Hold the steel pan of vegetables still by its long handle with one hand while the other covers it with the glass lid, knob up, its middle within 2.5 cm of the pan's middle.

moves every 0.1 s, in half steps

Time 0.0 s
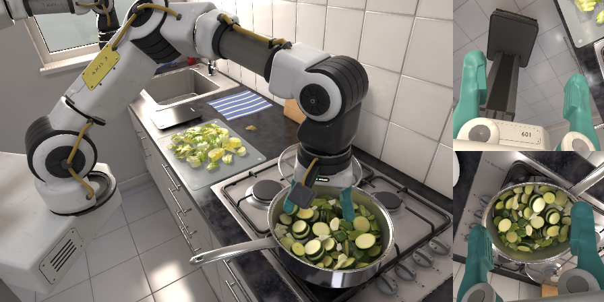C535 R524590332500600500404500528072e465527383 L411574473500600500596500472072e340522436

R496498498 L496498498
R501502512498492498500 L511504485498504498500
R509508535495478491500 L533512465495508493500
R516516562491462487500 L558522441491514489500
R520522580490450483500 L576528423489520485500
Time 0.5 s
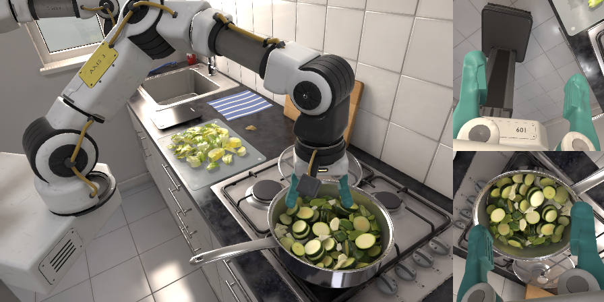C535 R527592340507600496401507510072e462526388 L419577464505600495593494465072e343523436

R523526591488444481500 L583534409488522483500
R525528593488442481500 L584536403488524481500
R525528593488442481500 L580536401488524481500
R525528593488442481500 L578536399486522481500e544526502
R525528595488442481500 L576538395486522481500
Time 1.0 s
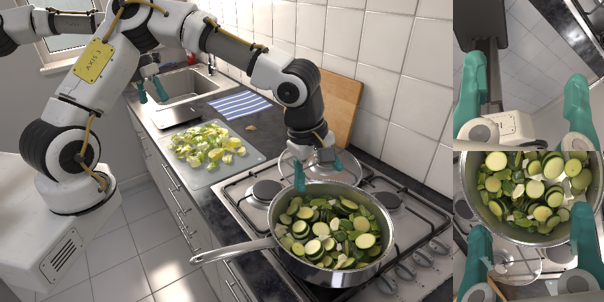C535 R533599362524597493409520463072e453525398 L439586442516597483584478450072e352530438

R525530595488442481500e481496514 L572540394486524481500
R525530595488442479500 L566542394486524481500
R523530595488442479500 L565542392486524481500
R523530595488442481500 L561542389488522481500
R523532595490442481500 L555544389488522481500
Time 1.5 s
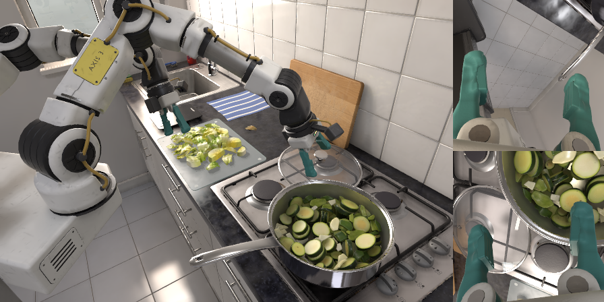C535 R541609390543590501449525418072e450525401 L458599412526591466565458437072e365539437

R523534593490442479500 L551546386486522481500
R523534595490440479500 L547546384486524481500e550548481
R523534595488440479500 L541548383486524481500e553550475
R523534593488442481500 L537548383488522481500e551552471
R523534593490442481500 L533548383486522481500e547558468
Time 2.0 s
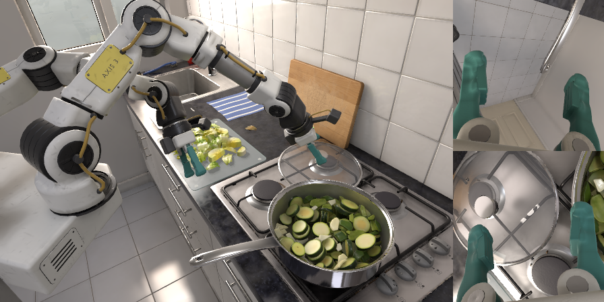C535 R548618412553584515496520402072e455529401 L468610386530582451546443432072e378552432

R521536594490442481500 L529548382486522481500
R520532586492446481500 L523548390488522483500
R517528576492452483500 L515542401489518485500
R515520558495462485500 L509532423491514487500
R510516543497472490500 L504524442493510489500
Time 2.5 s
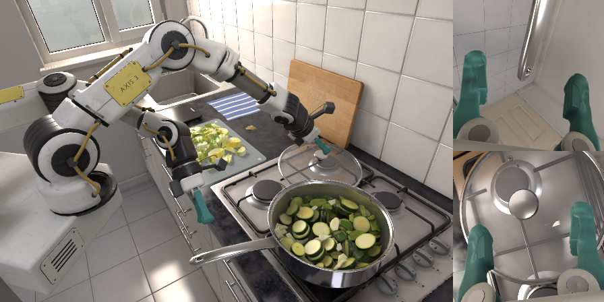C535 R553627432554578531541508409072e464538398 L474621360530572438526431432072e388566422

R506508525499482494500 L501514466497506494500
R501502510
R498496502 L498498496500500498500
L496498498
hold
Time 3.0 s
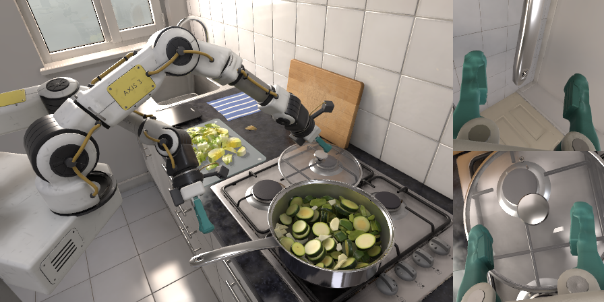C535 R554628436554577535548506413072e466541398 L475623355530571436522429433072e389568420

hold
hold
R496496496
R494494495 L494496497
hold
hold
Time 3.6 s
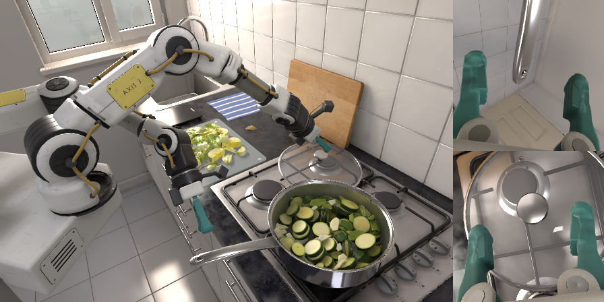C535 R554627436554577535548506412072e466540397 L475623355530571436522429433072e389568420

hold
R504516502 L503512488
R511534507 L510526475
R517546512 L515536465
R519548514502498498500 L516540463
